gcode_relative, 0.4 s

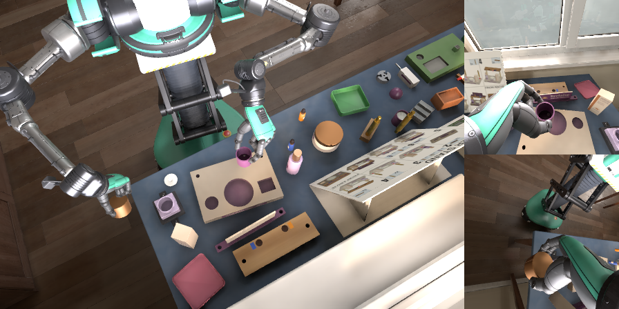R 541 -296 116, 46 -7 -89, -82 36 -45, 51, tips 16 13 124, 24 79 125, 6 80 125, -10 43 56, -22 41 51. L 552 95 221, 22 -48 -85, -91 -42 0, 24, tips 15 -19 124, 14 -71 125, 7 -45 63, -10 -42 56, -22 -41 51. Base. Camera 902 -12 1026, -40 8 -91, 30 95 -5

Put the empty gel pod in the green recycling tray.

T1 G91 G1 X0.0 Y0.0 Z0.0 A0.0 B0.0 C0.0 S36.0
T2 G91 G1 X-18.3 Y92.7 Z6.5 A0.2 B-0.1 C7.5 S8.9
